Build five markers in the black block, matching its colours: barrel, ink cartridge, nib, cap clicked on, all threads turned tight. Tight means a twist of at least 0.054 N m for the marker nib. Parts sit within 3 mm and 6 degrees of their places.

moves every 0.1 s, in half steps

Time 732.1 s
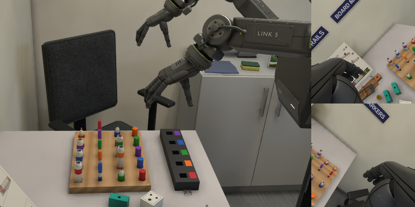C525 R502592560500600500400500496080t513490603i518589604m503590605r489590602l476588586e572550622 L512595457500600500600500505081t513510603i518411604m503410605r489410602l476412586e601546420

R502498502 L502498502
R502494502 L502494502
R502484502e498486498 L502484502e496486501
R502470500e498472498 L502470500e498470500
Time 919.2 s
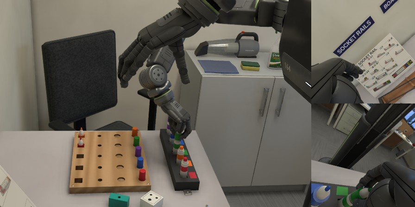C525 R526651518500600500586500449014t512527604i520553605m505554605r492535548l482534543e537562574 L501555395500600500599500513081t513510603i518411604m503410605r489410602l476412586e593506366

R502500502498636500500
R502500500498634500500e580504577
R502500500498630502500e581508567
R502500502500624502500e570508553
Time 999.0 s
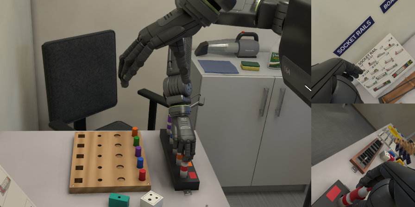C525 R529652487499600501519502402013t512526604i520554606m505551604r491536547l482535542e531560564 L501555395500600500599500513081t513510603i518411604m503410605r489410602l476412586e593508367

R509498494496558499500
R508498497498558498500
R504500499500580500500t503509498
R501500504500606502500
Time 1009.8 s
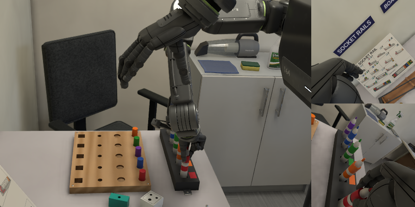C525 R530652487500600500550500586014t512527604i520553605m505554605r492534550l482533546e522559519 L501556395500600500599500513081t513510603i518411604m503410605r489410602l476412586e593508367

R501500504500626500500t501506498r500500498l500501498
R502500502498630500500t501505498i499497499m500498499r500501499e502514583
R502500502498632500500t501503499i499498499l500501500
R502500502498634500500t501504499r500501501l500500501
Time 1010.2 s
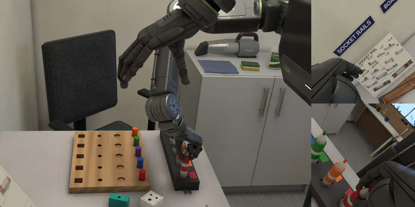C525 R530652487500600500592500538014t512526604i520553605m505554605r492534549l482534544e522562533 L501556395500600500599500513081t513510603i518411604m503410605r489410602l476412586e593507366

R500498502498634500500t501509498i499496499m500497499
R503498504498634500500t501512497i499494499m500495499r500501500
R503498504498634500500r500501498l500500499
R502500502498634500500t502511497m500495498l500501498
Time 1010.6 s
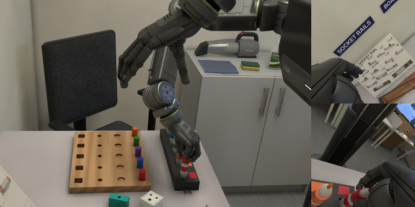C525 R530652487499600501588501452014t512527604i520553605m505554605r492536549l482534545e526564551 L501556395500600500599500513081t513510603i518411604m503410605r489410602l476412586e593507366

R502500502498634500500t502508498i499495499m500496499e541504596
R500500500498630500500t502506499i500497499m500497499e533490573
R502498500496608501500t501504499m500498499l501500501e517474540
R504498499496584501500t501503499i500498499m500499499r500499502l501499502e505466515
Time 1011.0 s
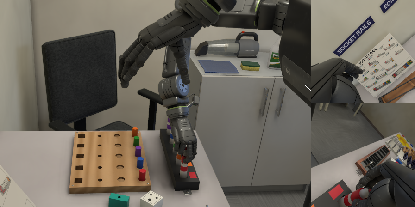C525 R529652487500600502531502405014t512526605i520553605m505554605r492536548l482535543e531561564 L501555395500600500599500513081t513510603i518411604m503410605r489410602l476412586e593508367

R508498497496564499500t501502499r500499503e517508528
R510498496496558499500i499499500l500499502e542560554
R508498497498570500500t501505499i499498500m500498500r500500502l500499502e568602574
R502500502500594502500t502510498i499495499m500496499r499500500l500500501e583622569
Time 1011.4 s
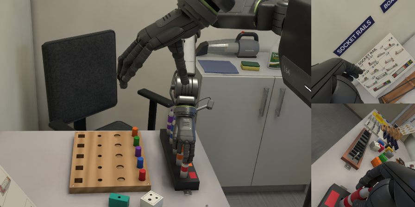C525 R530652486501600500499500400015t512526604i520553605m505554605r492535550l482534545e536568572 L500556395500600500599500513081t513510603i518411604m503410605r489410602l476412586e593508367

R497498505500618502500t502512496i499494498m500495498r499501498l500501499
R495498505499632504500t502510497m500495498
R494498503499628504500t501505499i499497499m500497499r500500499l500500499e545602488
R496496501499610504500t500501500i500500501m500500501r501500501l500499501
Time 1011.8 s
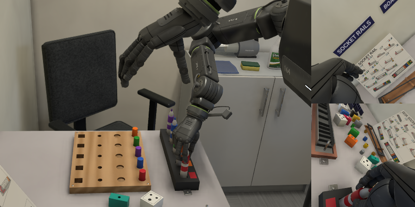C525 R530652487501600501431501428014t512527604i520553605m505554605r491536549l482535545e548588577 L501555395500600500599500513081t513510603i518411604m503410605r489410602l476412586e593508367

R500496498498568502500t500499500i500501500m500501500
R502498498498512502500t500498500i500502500m500502500r500500501
R504500499500456502500t500498500i500502500m500502500
R504500501502410500500t500497500i500503500m500503500e482434527
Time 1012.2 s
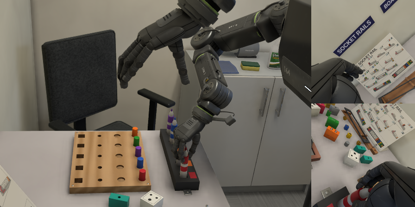C525 R530652487500600500418500442018t512524604i520555606m505556605r492535550l482534546e550592575 L501556395500600500599500513081t513510603i518411604m503410605r489410602l476412586e593508367

R504500501500382500500t500495500i500505500m500504500r500500502l500500501
R502498502500370498500m500503500e438384494
R502498500498376498500l500500502
R498494500496396501500r500500502
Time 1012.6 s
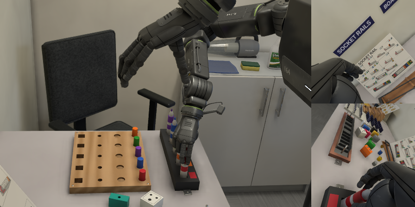C525 R531653487501600501467502405026t512520604i520559606m505559605r492535552l482534547e541575575 L501555395500600500599500513081t513510603i518411604m503410605r489410602l476412586e593508367

R492494503498416500500t501499500e430394435
R490496504500426502500l500500501e460450454
R494498503500414502500r500500501
R502496500500394500500
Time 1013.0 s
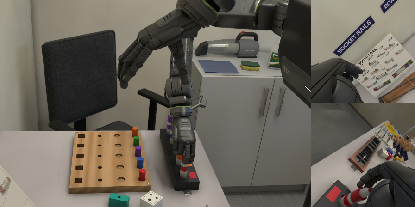C525 R529653487499600502525502403028t513519604i520560606m505559605r492535554l481534549e533564567 L501556395500600500599500513081t513510603i518411604m503410605r489410602l476412586e593508367

R504496499498376498500r500499501l501500501
R504496497497368496500e472536430
R504498497497366496500e462516407
R502498498500366498500r500499501l500499501e459500393
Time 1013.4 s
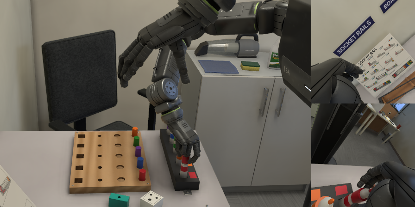C525 R530652487499600500578500437028t513519604i520560606m505559605r492534555l482534549e529571557 L501555395500600500599500513081t513510603i518411604m503410605r489410602l476412586e593508367

R502498500500368500500e462490389
R502498500502368502500e465470378
R502498502502366502500e469448367
R500498502502366502500e478448374
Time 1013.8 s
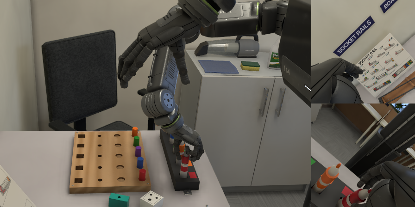C525 R530652487500600499599500510028t513519604i520560606m505559605r492534556l482533550e523567538 L501556395500600500599500513081t513510603i518411604m503410605r489410602l476412586e593508367

R499498504502366502500
R499498504502368502500t500501500i500497500m500499500e498464405
R499498504500380502500t500505500i500493500m500495500
R499500504501400504500e503468437
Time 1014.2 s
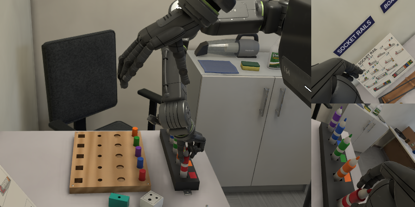C525 R530652487501600499557500582025t513520604i520557606m505558605r492533556l482533550e522561521 L501555395500600500599500513081t513510603i518411604m503410605r489410602l476412586e593508367

R500500502500432502500t500504500m500495500
Ri499497499m500499499
R500498502t500506499i499496499m500497499r500500499l501500499
Rt501511497i499493498m500495498r500500497l501500498
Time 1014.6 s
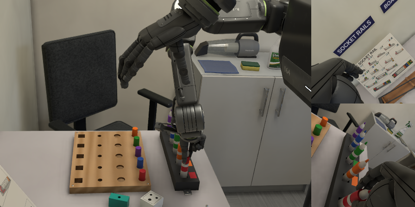C525 R530652487501600500530500595017t513524604i520552605m505554605r492533555l482533550e523558517 L501556395500600500599500513081t513510603i518411604m503410605r489410602l476412586e593508367

R501500504500500502500t501510497
Rl501500498
Rr500500498l501500498
R502498502500508500500t500507499i499495499r500500498
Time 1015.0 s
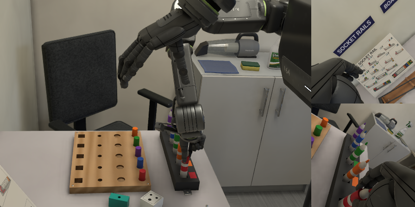C525 R530652487500600500530500595014t513526604i520551605m505553605r492533553l483533548e523558516 L501556395500600500599500513081t513510603i518411604m503410605r489410602l476412586e593508367

R502498502500528500500r500500498l500500498
R500498502500556500500r500500498l500500498
R500500502500590500500t501505499i499497499m500498500r500500498e497518541
R500500502498614500500t501504499i500498499m500499500r500501499l500501499
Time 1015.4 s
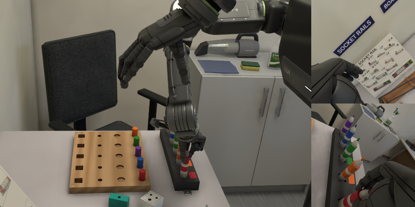C525 R530652487500600500555500584014t512525605i520551605m505553605r492533550l483533545e522560520 L501556395500600500599500513081t513510603i518411604m503410605r489410602l476412586e593508367

R502500502498628500500e499518575
R503500504498632500500t502503499r499502500l500501500
R503500504500634500500t502502499r499501501l500500501e506508590
R502500502500634498500i499499500l500500502e517518609
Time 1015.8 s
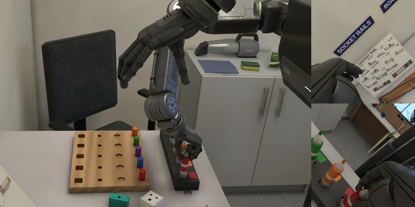C525 R530652487499600500597501523015t513524604i520551605m505553605r491535550l482534545e522563534 L501556395500600500599500513081t513510603i518411604m503410605r489410602l476412586e593508367

R502498502498634500500m500499500r500500502
R502498502498634500500t501507498i499497499m500498499
R503500504498632500500t501511497i499494498m500496498r500500499l500500499
R503500504498632500500t501512497i499493498m500495498r500500498
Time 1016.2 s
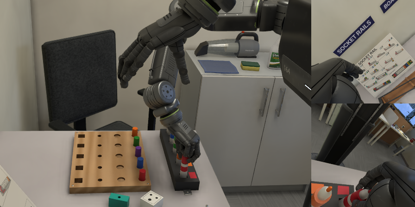C525 R530652487499600501585501447014t513525604i520551605m505553605r492535551l482534547e526564553 L501556395500600500599500513081t513510603i518411604m503410605r489410602l476412586e593507366

R503500504498634500500l501501498e540500590
R500498500498626502500r500501498l501501498e527478562
R502498500496602501500t502510497i499494498r500501498e511468527
R504498499496576501500t501508498i499495499m500496499l500500498e502466510
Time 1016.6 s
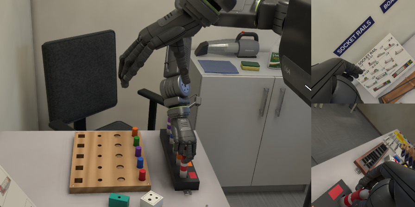C525 R529652487499600502527502404014t513526604i520551605m505552605r492535549l482535544e531561564 L501555395500600500599500513081t513510603i518411604m503410605r489410602l476412586e593508367

R510498496496558499500t501507499i499496499m500497499r500501498l500500499
R508498497496554499500t501506499
R506498497498562498500t501504499i499497499m500498499r499500500
R502500502500586500500t501503499i500498499m500499499r500499501l500500501
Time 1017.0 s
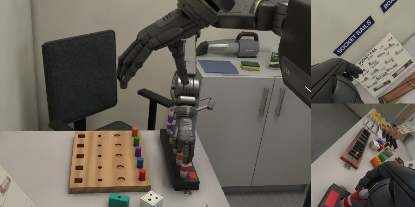C525 R530652486501600500493500400014t513525605i520551606m505553605r492536547l482535543e536567571 L500556395500600500599500513081t513510603i518411604m503410605r489410602l476412586e593508367

R499500504500610502500t501502499r500499502l500499502
R497498505501628504500r500499503l500499503
R494496503499630504500t501502500i500499500m500499500r500500501l500500501
R496496501499614504500t500501500i499500500r500500499l500501499
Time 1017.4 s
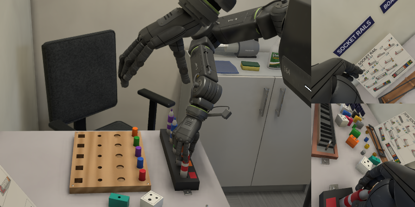C525 R530653487502600501440502420015t513524604i520551605m505553604r491535550l482534545e548588577 L501555395500600500599500513081t513510603i518411604m503410605r489410602l476412586e593508367

R500498500499580504500t500499500i500501500m500501500
R502500500498522502500i500502500m500501500
R504500499500464502500t500498500i500502500m500502500e494474513
R504500499500414500500t500498500i500503500m500503500
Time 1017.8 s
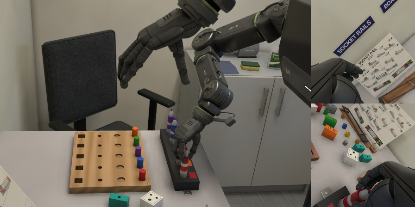C525 R530652487500600500414500449018t512523604i520553605m505554605r492535549l481535544e550593575 L501556395500600500599500513081t513510603i518411604m503410605r489410602l476412586e593508367

R504500501502382500500t500496500i500506500m500504500r500500501l500500501
R504500501500366498500t500497500m500504500r500500503l501499502e442386504
R502496500498366498500l500499502
R498494500496384499500l501498503
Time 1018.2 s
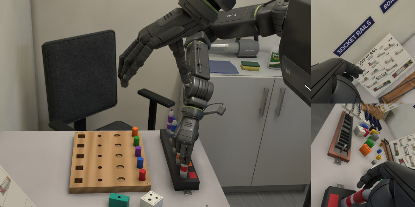C525 R531653487501600502465502406026t512519604i520558605m505558605r492535550l482534545e542577576 L501555395500600500599500513081t513510603i518411604m503410605r489410602l476412586e593508367

R492494503498406500500r500500502e423388430
R489496504500420502500l501499502e462458458
R494498503500412502500r500500502
R502496500498390500500l500500501
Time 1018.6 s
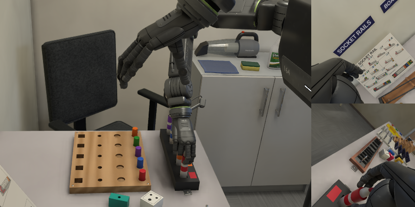C525 R530653487499600502521502402027t512519604i520559605m505559605r492535553l482532548e533566567 L500556395500600500599500513081t513510603i518411604m503410605r489410602l476412586e593508367

R504496499498372498500r500500502l500500501
R504496497497362496500l500500501e466530419
R502496498500360498500l500500501
R502496498500360498500r500499501e456494386
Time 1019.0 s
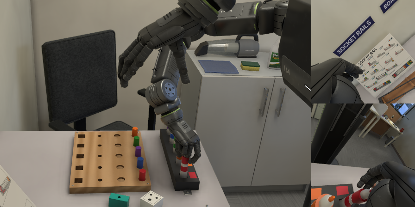C525 R530653487500600500581500442027t512519604i520559605m505559605r492535555l482532549e529572556 L501555395500600500599500513081t513510603i518411604m503410605r489410602l476412586e593508367

R502498498500360500500e458474375
R502498500500360502500e460448361
R500498502502360502500e472446363
R499498504502360502500
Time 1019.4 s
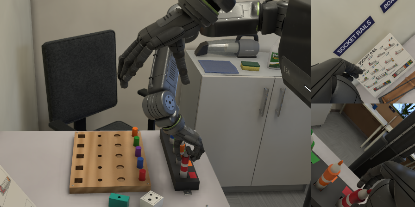C525 R530652486500600499596500530027t512519604i520559605m505559605r492534555l482532550e523566535 L501556395500600500599500513081t513510603i518411604m503410605r489410602l476412586e593508367

R499498504502360502500e494464395
R499500504503360504500t500501500i500499500e500464405
R499500504503372504500t500505500i500495500m500496500e504460416
R498498502502394502500
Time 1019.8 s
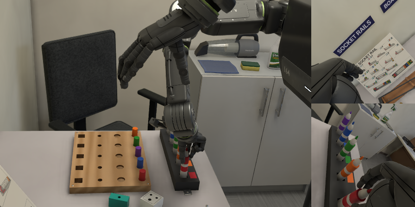C525 R530652487500600500545500589025t512520604i520558605m505558605r492534555l482532550e522560519 L501556395500600500599500513081t513510603i518411604m503410605r489410602l476412586e593508367

R500498502500426502500t500505500i500495500m500496500
Rt500501500i499499500m500500501
Rt501506499i499497499m500498500r500500499
R500500502500496500500t501510497i499494498m500495498r500500497l501501498
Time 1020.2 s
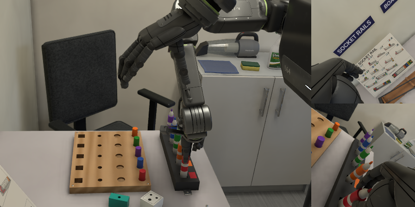C525 R530652487500600500514500599018t513524604i520554605m505555605r492534555l482532550e523557515 L501556395500600500599500513081t513510603i518411604m503410605r489410602l476412586e593507367

Rt501508498i500495499m500496499
Rt500503499i500497499m500498499
Rt500504499i499496499r500500498l500500498
R502498502500506500500t501508498i499495499m500496499r500500498
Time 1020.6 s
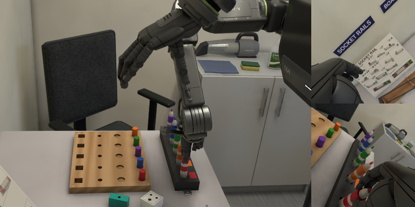C525 R530652487500600500513500599015t513525604i520553605m505554605r492534552l482533547e523557515 L501556395500600500599500513081t513510603i518411604m503410605r489410602l476412586e593507367

R501500504500528500500t501511497i499494499r500500498l500500498
R501500504500554500500r500500498l500500498e498508521
R501500504498588500500t501512497i499493498m499495498r500500498
R502500502498612502500t502510497r500500498l500501498
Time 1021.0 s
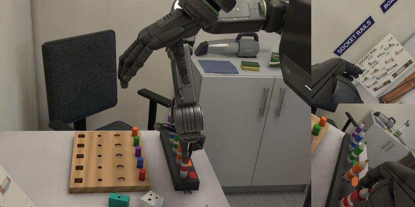C525 R530652487500600500539500592014t512526604i520552605m505554605r492534550l482533545e523559518 L501556395500600500599500513081t513510603i518411604m503410605r489410602l476412586e593507367

R502500502500628500500i499494498r500501498e497522565
R503500504500632500500
R500500502500632500500t502509498m500497499l500501499
R502500502498632500500t502508498i499495498r500501499e506514594
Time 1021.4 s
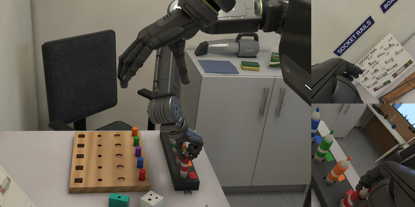C525 R530652487500600500592500540013t512526604i520552605m505553605r492534548l482534543e522562530 L501556395500600500599500513081t513510603i518411604m503410605r489410602l476412586e593507366

R500500502498634500500e515518609
R501498504498634500500t502507498i499496499m500498499
R501498504498634500500t502508498r499501500
R503500504498634500500t503510497i499494498m500497499
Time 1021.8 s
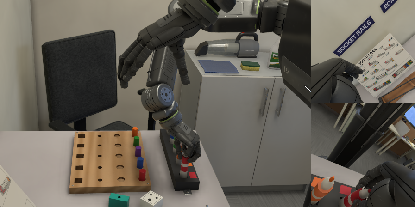C525 R530652487499600501593501463014t512526604i520552605m505553605r492535547l482535543e525564549 L501556395500600500599500513081t513510603i518411604m503410605r489410602l476412586e593508367

R502500502498634500500
R504498501498628500500r500501499e537494585
R504498501496606501500t502510497m500496499e531496564
R504498499496582501500t503512497i498492498m500495499
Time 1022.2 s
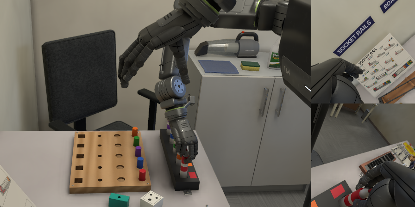C525 R530653487500600502543502410013t511527604i521552605m505553605r491536547l482535543e531563563 L501555395500600500599500513081t513510603i518411604m503410605r489410602l476412586e593508367

R502498500496564501500t504512496m500494498e501470506
R504498499498556500500e504484510
R510498496498562498500t505508498i498495499m500496499
R508500497498578498500t505506499i499496499m500498499
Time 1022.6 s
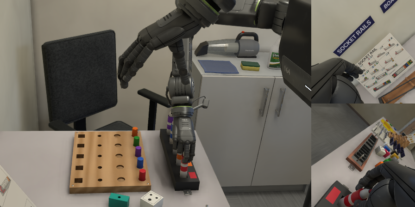C525 R530653487500600500508500400013t510527604i520551605m505553605r491537547l482535543e532562567 L501556395500600500599500513081t513510603i518411604m503410605r489410602l476412586e593508367

R502500500500598500500t506504499i499497499r500499501
R495500505500616502500t505504499i500499499m500499499r500499502l501499502
R493498505501626504500t501502499i500501500r500499503e571616522
R492496503499618504500t498502499i500501500m500498499r500499503l501499503e548592496
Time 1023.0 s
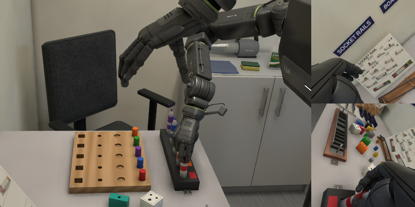C525 R531653487502600501450502414012t515527604i520549604m505554605r492535549l482534544e546583577 L501555395500600500599500513081t513510603i518411604m503410605r489410602l476412586e593508367

R496496501499600504500t499504499i500499500m500497499r500500501l500500501e527572479
R498498500499578504500t500502500i500499500m500498500r500500499
R500498502500560502500t501500500m499500500l500500499
R502500502500544502500t501498500i500502500m500501500l500500499
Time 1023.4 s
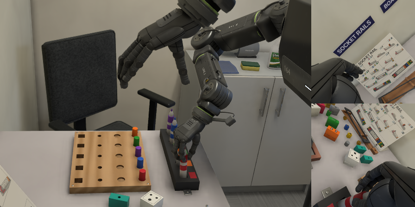C525 R530652487500600500414500450012t514527604i520549605m505555605r492535549l482534545e550594574 L501556395500600500599500513081t513510603i518411604m503410605r489410602l476412586e593508367

R502500502500530500500t501498500i500503500m500502500
R504500501500518500500t500497500i500504500m500502500
Rt500496500i500504500m500504500
Rt499496500i500506500m500502499r500500502l500500501
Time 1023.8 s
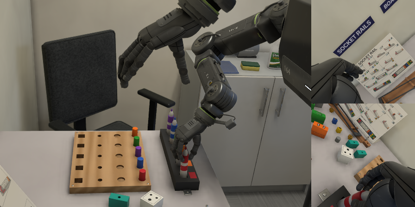C525 R530653487500600500407500462019t515524604i520553604m505558605r492535549l482534544e550597571 L501555395500600500599500513081t513510603i518411604m503410605r489410602l476412586e593508367

Rt499496501i500505501m500501500
Rt498497501i500504501r500498503l501498503
Rm500501500r500498503l501498503
Rt499499500i500501500r500499503
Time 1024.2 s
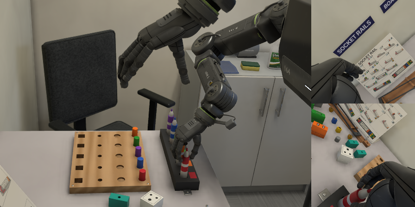C525 R530653487500600500407500463026t513520605i520558605m505559605r492533552l482532547e550597571 L501556395500600500599500513081t513510603i518411604m503410605r489410602l476412586e593508367

Ri500501500
Rr500500502l500500501
hold
R500492502i500501500
R500478502500502500500l500501501
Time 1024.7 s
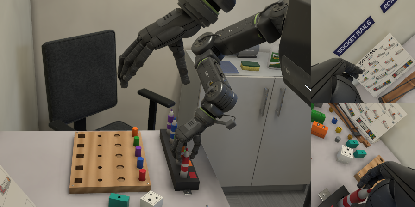C525 R530652487500600500407500462028t513519605i520559605m505560605r492533555l482532549e550597571 L501555395500600500599500513081t513510603i518411604m503410605r489410602l476412586e593508367

R492460510500506500500r500501501
R472446523500508500500
R449452543500508500500
R427482561500506500500e503450542
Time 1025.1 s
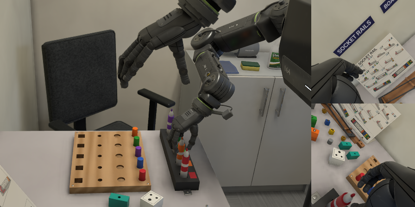C525 R527646489500600500406500465028t513519605i520560605m505560605r492534556l482533550e550593574 L501556395500600500599500513081t513510603i518411604m503410605r489410602l476412586e593508367

R411512572500506500500
R404530578500508502500
R402536580500508502500
R404538580500508502500
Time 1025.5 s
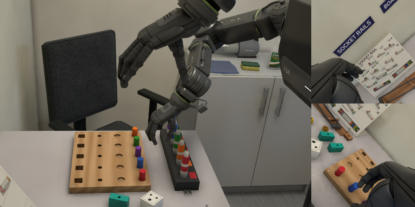C525 R510648502500600500405500470028t513519605i520560605m505560605r492534556l482533550e552586581 L501555395500600500599500513081t513510603i518411604m503410605r489410602l476412586e593508367

R413550572500508500500
R431570557500508500500
R454582538500508502500e495522483
R477574520500506502500e494526479
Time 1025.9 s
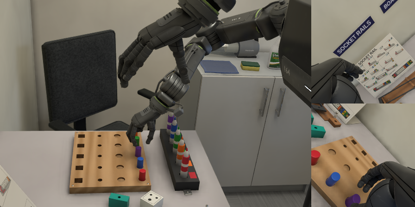C525 R496659513501600500403501474028t513519605i520560605m505560605r492534556l482533550e552587581 L501555395500600500599500513081t513510603i518411604m503410605r489410602l476412586e593508367

R493552509500506502500
hold
R504510499
hold
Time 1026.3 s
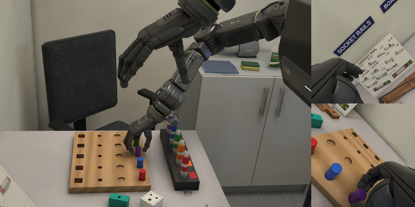C525 R495666514500600500403500476028t513519605i520560605m505560605r492534556l482533550e552589579 L501555395500600500599500513081t513510603i518411604m503410605r489410602l476412586e593508367

R502500500
hold
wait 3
R502498498
hold
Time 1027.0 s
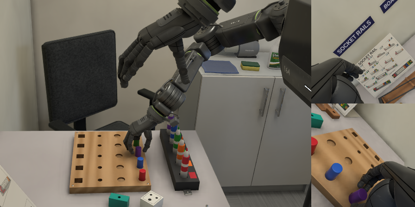C525 R495666514500600500403500477028t513519605i520560605m505560605r492534556l482533550e552590579 L501555395500600500599500513081t513510603i518411604m503410605r489410602l476412586e593508367

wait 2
Rt500503500i500498500m501499501
Rt500505500i500495500m501493501
Ri500495500m500490500
Rt499505500i500495500m500494500
